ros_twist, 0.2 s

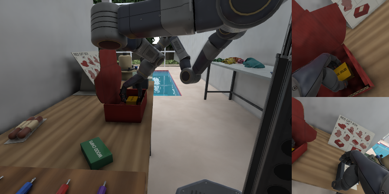R 520 -292 955, 3 22 -97, 97 23 9, 71, tips 15 4 124, 21 90 125, 4 89 125, -13 90 122, -27 90 109. L 482 -4 818, 0 1 -100, -94 -35 -1, 45, tips 15 -14 124, 21 -74 125, 4 -74 125, -12 -74 121, -27 -73 109. Base. Camera 108 591 1064, 42 -85 -32, -90 -44 -1

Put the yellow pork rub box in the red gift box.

right_twist: {linear: {x: 0.000, y: 0.000, z: 0.000}, angular: {x: 0.00, y: 0.00, z: 0.00}}
right_gripper: {position: 0.071}
right_thumb: {thumb_x: 0.000, thumb_y: 0.000, thumb_z: 0.000}
right_index: {index_x: 0.000, index_y: 0.000, index_z: 0.000}
right_middle: {middle_x: 0.000, middle_y: 0.000, middle_z: 0.000}
right_ring: {ring_x: 0.000, ring_y: 0.000, ring_z: 0.000}
right_little: {little_x: 0.000, little_y: 0.000, little_z: 0.000}
left_twist: {linear: {x: -0.003, y: 0.000, z: -0.056}, angular: {x: 0.00, y: 0.00, z: 0.00}}
left_gripper: {position: 0.030}
left_thumb: {thumb_x: 0.000, thumb_y: 0.000, thumb_z: 0.000}
left_index: {index_x: 0.000, index_y: 0.000, index_z: 0.000}
left_middle: {middle_x: 0.000, middle_y: 0.000, middle_z: 0.000}
left_ring: {ring_x: 0.000, ring_y: 0.000, ring_z: 0.000}
left_little: {little_x: 0.000, little_y: 0.000, little_z: 0.000}
cmd_vel: {linear: {x: 0.000, y: 0.000}, angular: {z: 0.00}}
